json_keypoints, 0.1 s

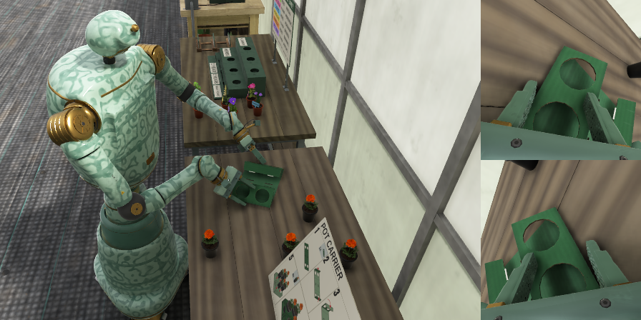R 517 43 837, 74 21 -64, -25 -80 -55, 63. L 516 260 838, 74 -20 -64, 25 -80 55, 60. Base. Camera 830 -1030 1919, -23 74 -63, 95 31 1
{"right": {"points": [428.5, 18.2, 913.9, 527.5, 76.0, 859.4, 506.5, 10.1, 814.1]}, "left": {"points": [426.6, 284.4, 914.3, 526.1, 228.2, 859.9, 505.9, 291.7, 816.0]}, "base": [0.0, 0.0, 0.000]}

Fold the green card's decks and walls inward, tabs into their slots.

{"right": {"points": [430.0, 12.3, 921.6, 527.7, 69.0, 864.8, 511.6, 1.5, 825.6]}, "left": {"points": [428.9, 291.5, 925.4, 527.3, 235.7, 868.8, 511.1, 303.5, 830.1]}, "base": [0.0, 0.1, 0.000]}
